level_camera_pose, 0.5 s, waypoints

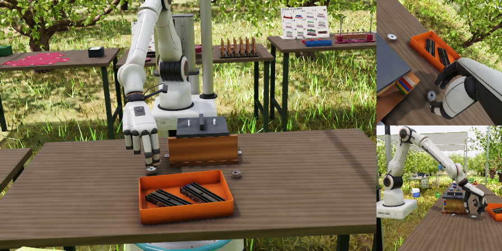R -160 611 1372, 0 100 -1, 24 -1 -97, 48, tips 22 32 176, 33 101 178, 9 101 178, -14 57 94, -31 56 84. Base. Camera 667, -2 34 94, 100 5 0
R460653593500600499524499403048t500500500i500500500m500500500r500500500l500500500 B500500500

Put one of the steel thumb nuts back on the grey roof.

R460660593500600499524499403041t500506499i500498500m500496499r500500498l501500499
